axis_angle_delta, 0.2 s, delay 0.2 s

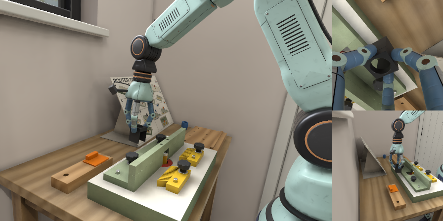R 445 -91 98, 3 7 -100, 29 -95 -6, 30, tips 0 -26 147, 12 7 148, -25 16 148. Base. Camera 167 481 312, 29 -93 -23, -94 -32 10

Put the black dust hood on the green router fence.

position: -6.5 2.9 0.8; rotation: 0.38 0.02 0.92 7.0; gripper: 1.6; thumb: 0.0 1.6 -0.6; index: -0.4 -0.3 -0.2; middle: 1.4 -1.9 -0.8
base: 0.0 0.0 0.0
